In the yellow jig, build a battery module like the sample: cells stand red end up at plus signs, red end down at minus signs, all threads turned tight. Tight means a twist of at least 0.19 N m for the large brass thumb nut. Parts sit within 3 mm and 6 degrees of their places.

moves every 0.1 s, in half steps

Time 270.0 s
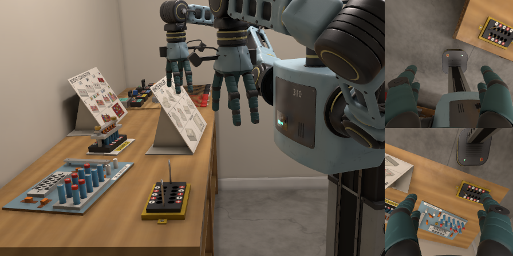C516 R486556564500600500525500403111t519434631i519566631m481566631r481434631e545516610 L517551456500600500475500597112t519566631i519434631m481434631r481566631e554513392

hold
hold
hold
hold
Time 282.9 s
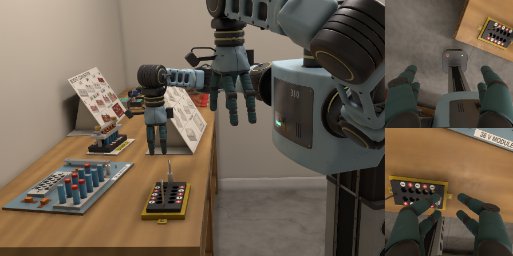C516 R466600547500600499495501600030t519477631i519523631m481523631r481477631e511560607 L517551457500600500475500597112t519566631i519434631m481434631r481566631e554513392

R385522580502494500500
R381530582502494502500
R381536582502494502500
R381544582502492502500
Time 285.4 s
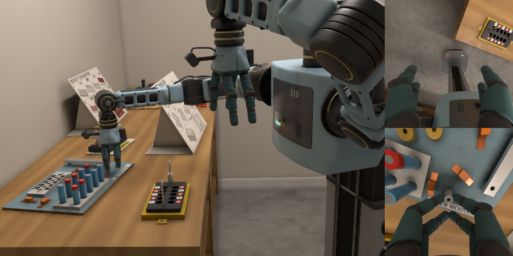C516 R426622575500600500488500599009t519487630i519513631m481506628r481494628e500567595 L516551457500600500475500597112t519566631i519434631m481434631r481566631e554513392

R504460496
R516448482e501480506
R530440461e505478511
R549430435
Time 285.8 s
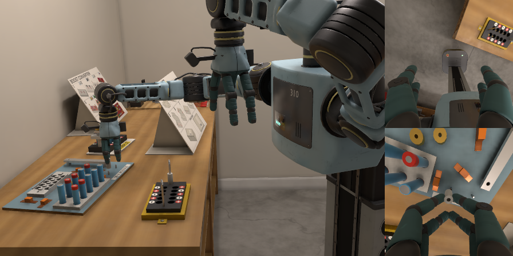C516 R427615572500600500488500599009t519487630i519513630m481506628r481494628e500564597 L516551457500600500475500597112t519566631i519434631m481434631r481566631e554513392

R563424414
R575426395
R582430386
R587440381
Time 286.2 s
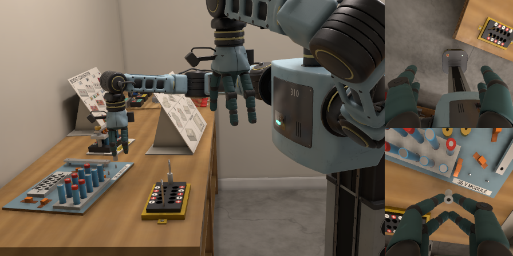C516 R438603558499600500488499599009t519487630i519513630m481506628r481494628e502562598 L517551457500600500475500597112t519566631i519434631m481434631r481566631e554513392

R589448379
R589458379
R589462377e472488465
R589468377e468480460
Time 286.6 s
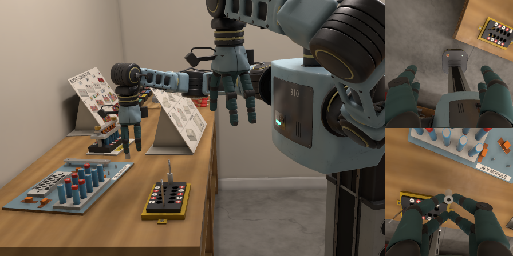C516 R451596539499600501488499599009t519487630i519513630m481506628r481494628e499561595 L517551457500600500475500597112t519566631i519434631m481434631r481566631e554513392

R589472377e465470454
R589482379e462474444
R589490379e462478440
R587504384e465480436
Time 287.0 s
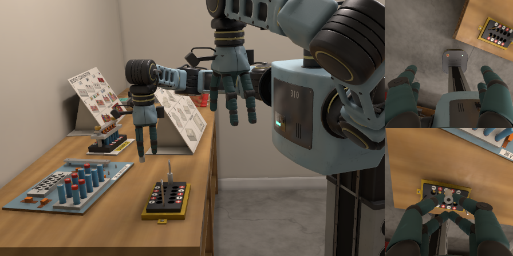C516 R465593519499600501488499599009t519487630i519513630m481506628r481494628e493557587 L517551456500600500475500597112t519566631i519434631m481434631r481566631e554513392

R580514394e467486432
R568522411e473490437
R554526429e479502448
R535520455
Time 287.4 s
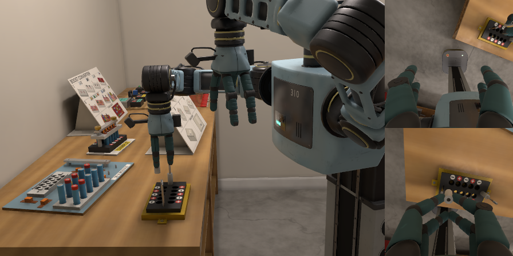C516 R476596504499600501488499599009t519487630i519513630m481506628r481494628e489555578 L517551456500600500475500597112t519566631i519434631m481434631r481566631e554513392

hold
R509504491
hold
hold
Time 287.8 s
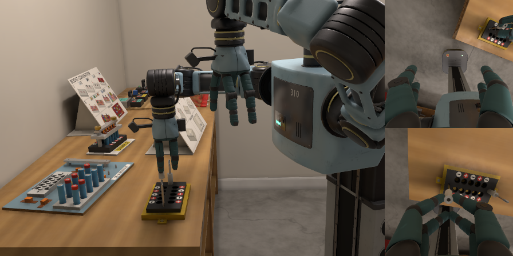C516 R478597501500600500488500599009t519487630i519513630m481506628r481494628e488555575 L517551456500600500475500597112t519566631i519434631m481434631r481566631e554513392

hold
R502502502
R500506502
R500514502
R500522502
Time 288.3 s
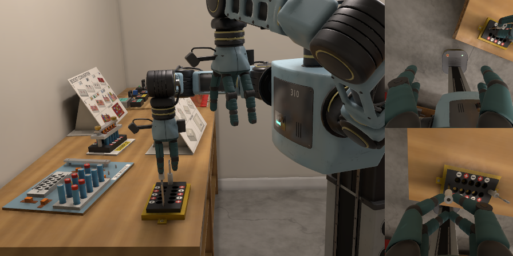C516 R478598501500600500488500599009t519487630i519513630m481506628r481494628e488556576 L517551456500600500475500597112t519566631i519434631m481434631r481566631e554513392

R502540500
R502558500
R502576500
R502584502
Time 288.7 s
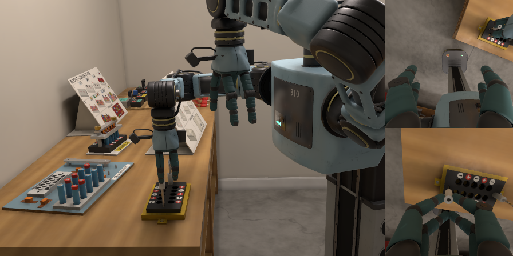C516 R478606501500600500488500599009t519487630i519513630m481506628r481494628e488559576 L517551456500600500475500597112t519566631i519434631m481434631r481566631e554513392

R502576502
R502562500
R502538500
hold
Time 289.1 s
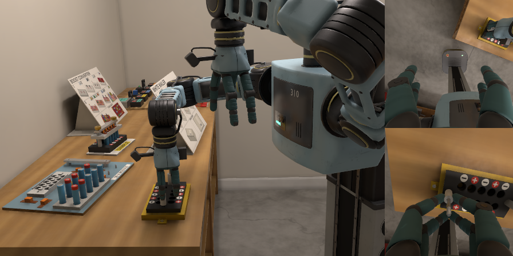C516 R477617501500600500488500599009t519487630i519513630m481506628r481494628e489564577 L517551456500600500475500597112t519566631i519434631m481434631r481566631e554513392

hold
hold
hold
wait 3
R502500502
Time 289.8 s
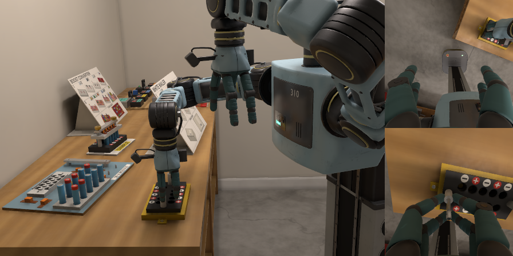C516 R477618501500600500488500599009t519487630i519513630m481506628r481494628e489564577 L517551456500600500475500597112t519566631i519434631m481434631r481566631e554513392

hold
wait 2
R502498500t500507498i500488496m500494498r500506498
R502496500t500502499i500496498m500498499r500502499
Rt500499500i500501500m500501500r500499500
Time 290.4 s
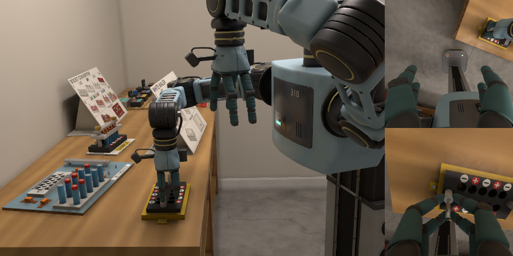C516 R477618501500600500488500599010t519486630i519513631m481506628r481494628e489564577 L517551456500600500475500597112t519566631i519434631m481434631r481566631e554513392

R502494500t500497500i500503500m500503500r500497500
R502476500t500495500i500505500m500505500r500495500
R502452500t500490500i500510500m500512502r500487502
R502418500t500493500i500508500m500513502r500487502
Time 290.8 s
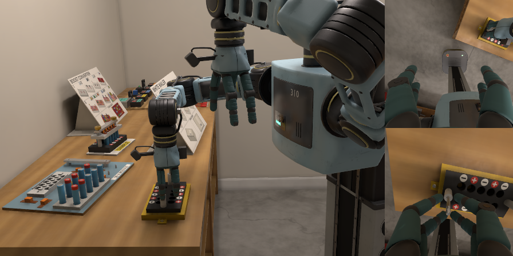C516 R477615501500600500488500599021t519480631i519518631m481512629r481488629e489563577 L517551456500600500475500597112t519566631i519434631m481434631r481566631e554513392

R500398504m500511502r500489502
R484406520500496500500m500507501
R464432540500492500500m500504501r500496501
R439458568500488500500
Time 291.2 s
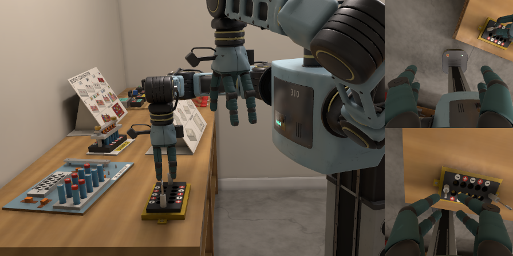C516 R475601504499600500486500599031t519476630i519523631m481522631r481478631e489557578 L517551456500600500475500597112t519566631i519434631m481434631r481566631e554513392

R416474590500484500500
R400488606500480500500
R391498617502478500500m500501500
R386506623502478500500
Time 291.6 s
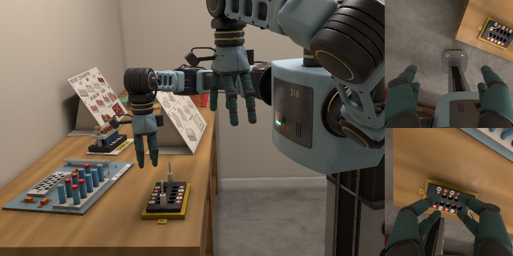C516 R460598519500600499477501597031t519476630i519524631m481523631r481477631e493556587 L517551456500600500475500597112t519566631i519434631m481434631r481566631e554513392

R384512626502476500500
R382520626502476502500
R382528626502476502500
R389536621502478502500
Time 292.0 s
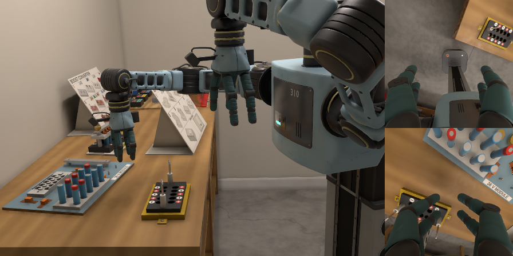C516 R441600538501600499464501593031t519476630i519524631m481524631r481476631e496557591 L517551456500600500475500597112t519566631i519434631m481434631r481566631e554513392

R396542612502480502500
R414544593502482502500
R432542573502486504500
R459530546
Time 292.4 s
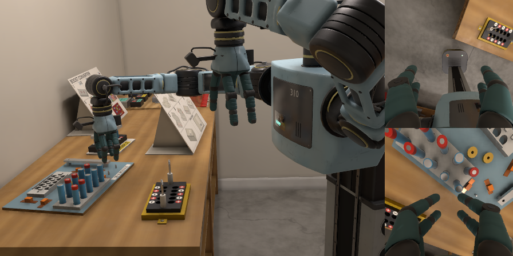C516 R426607555501600499455501589031t519476630i519524631m481524631r481476631e494558589 L516551457500600500475500597112t519566631i519434631m481434631r481566631e554513392

R479518524
R493506509502498502500
hold
R502500498
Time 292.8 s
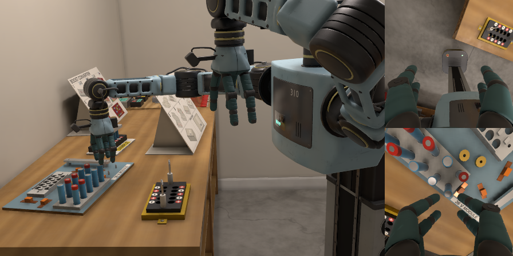C516 R423609558500600500453500588031t519476630i519524631m481524631r481476631e494559588 L517551457500600500475500597112t519566631i519434631m481434631r481566631e554513392

hold
hold
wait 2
R504498496
hold
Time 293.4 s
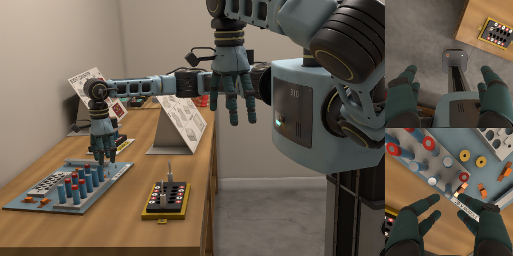C516 R423609558500600500453500588031t519476630i519524631m481524631r481476631e494559588 L517551457500600500475500597112t519566631i519434631m481434631r481566631e554513392

hold
hold
R502518500t500505500i500495500m500494500r500506500
R502534500t500502501i500499500m500498500r500502500
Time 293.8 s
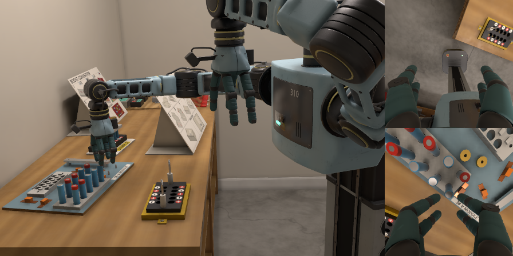C516 R423611557500600500453500588027t519479631i519522631m481522631r481479631e494559588 L517551456500600500475500597112t519566631i519434631m481434631r481566631e554513392

R502534500t500504499i500493498m500493498r500507498
Rt500504500i500496500m500495500r500505500
hold
Rt500503501i500498501m500497501r500503501
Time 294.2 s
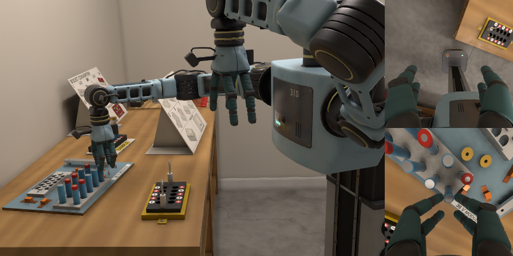C516 R423614557500600500453500588018t519483631i519518630m481517631r481484631e494560588 L516551457500600500475500597112t519566631i519434631m481434631r481566631e554513392

Rt500504501i500497501m500496501r500504501
Rt500504500i500496500r500503500
R502492498t500502499i500498499m500497499r500503499
R502484498t500505497i500491496m500492496r500508496
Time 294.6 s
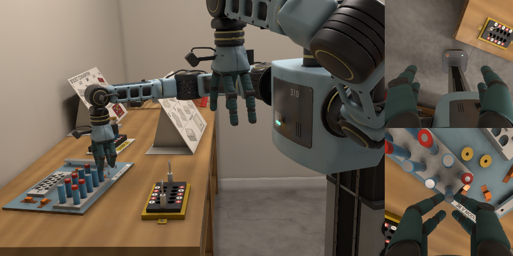C516 R423614557500600500453500588016t519485631i519517631m481513631r481487631e494560588 L516551457500600500475500597112t519566631i519434631m481434631r481566631e554513392

R502472498t500508496i500485494m500487494r500513494
R506462497t500509496i500484494m500488494r500513494
R520460484500492500500t500510497m500491496
R538462468500484500500e508482515
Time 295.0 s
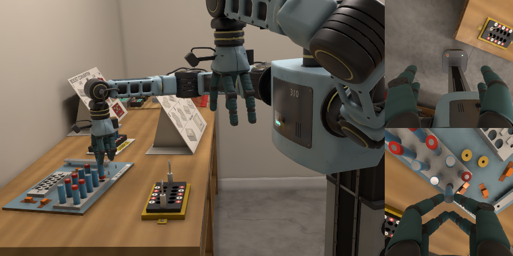C516 R425609556500600500452500587013t519486630i519515630m481506628r481494628e494559589 L516551457500600500475500597112t519566631i519434631m481434631r481566631e554513392

R560462446500472500500
R578462430500462500500i500484494
R593462415500454498500
R602464406500450498500
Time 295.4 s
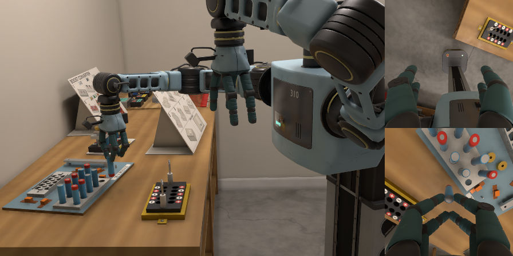C516 R436603545499600500435499576013t519486631i519515631m481506628r481494628e496556592 L517551457500600500475500597112t519566631i519434631m481434631r481566631e554513392

R607468401500448498500
R609470399500446498500
R609472397500446498500
R609476397500446498500
